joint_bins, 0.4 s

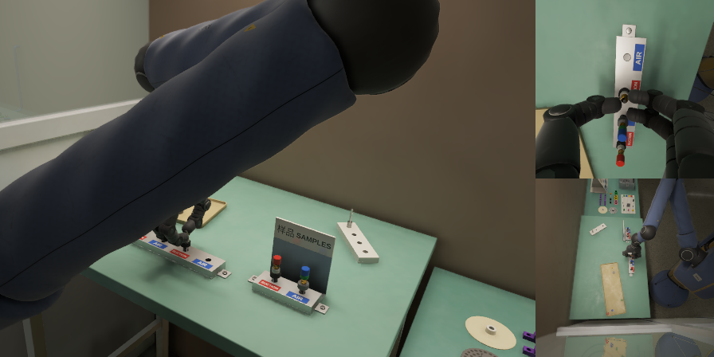R joints 24 130 -17 136 -69 32 -7, 379 -567 50, 1 0 -100, -69 72 -1, 7, tips 0 -16 158, 15 14 160, -15 14 159. Torso joints 433. Base. Camera -394 -479 501, 88 -30 -37, -28 -95 9

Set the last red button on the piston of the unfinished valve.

115 133 148 119 127 140 131 35 128 124 128 128 133 128 128 132 128 128 128 128 128
